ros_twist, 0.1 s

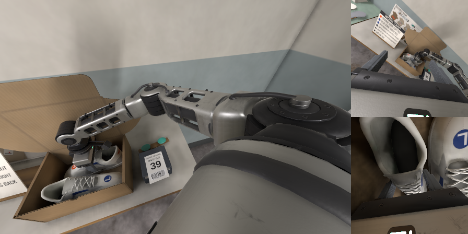R 518 -6 59, 14 5 -99, -86 50 -9, 69. L 252 303 488, 82 -31 -48, -17 -94 31, 110. Base. Head -48 44. Camera 95 -61 552, 48 -54 -69, -75 -67 0

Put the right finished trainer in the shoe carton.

right_twist: {linear: {x: -0.005, y: 0.006, z: -0.006}, angular: {x: -0.08, y: -0.04, z: -0.01}}
right_gripper: {position: 0.084}
left_twist: {linear: {x: 0.000, y: 0.000, z: 0.000}, angular: {x: 0.00, y: 0.00, z: 0.00}}
left_gripper: {position: 0.110}
cmd_vel: {linear: {x: 0.000, y: 0.000}, angular: {z: 0.00}}
head: {pan: 0.00, tilt: 0.00}
